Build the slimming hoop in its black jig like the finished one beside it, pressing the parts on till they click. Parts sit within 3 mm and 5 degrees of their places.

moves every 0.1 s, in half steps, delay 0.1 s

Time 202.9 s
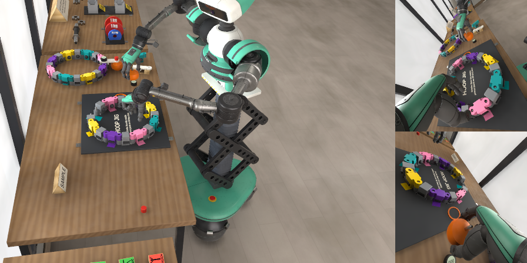C538 R436769706501600499437499423058t515510624i524584625m506583625r490542556l478541551e496703799 L456757603500600501556501417045t516483624i524424625m506424625r490460566l479461559e548713565

R446522412499528502500
R457544429499522502500
R477556459499514502500e449512454
R492550486e475506475
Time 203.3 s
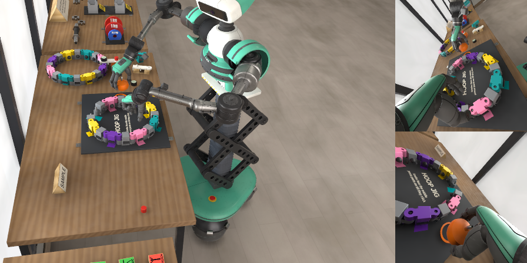C538 R425775689500600497424498435058t515510624i524584625m506583625r490542556l478541551e475706785 L456757603500600501556501417045t516483624i524424625m506424625r490460566l479461559e548713565

R499530502
hold
hold
R500498500
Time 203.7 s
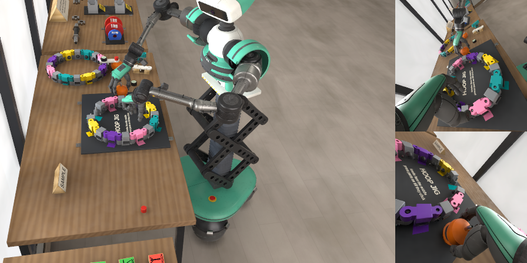C538 R425781688499600497423498436058t515510624i524584625m506583625r490542556l478541551e472707782 L456757603500600501556501417045t516483624i524424625m506424625r490460566l479461559e549713565

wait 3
R500500496502500501500
R497504490
R497508492
R499510497
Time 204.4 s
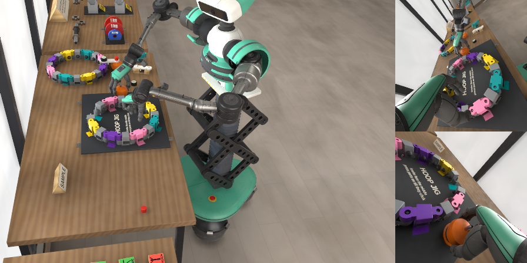C538 R425782687499600498423498436058t515510624i524584625m506583625r490542556l478541551e470707781 L456757603500600501556501417045t516483624i524424625m506424625r490460566l479461559e549713565

R502510501
R502510501
R500510500
R500508500
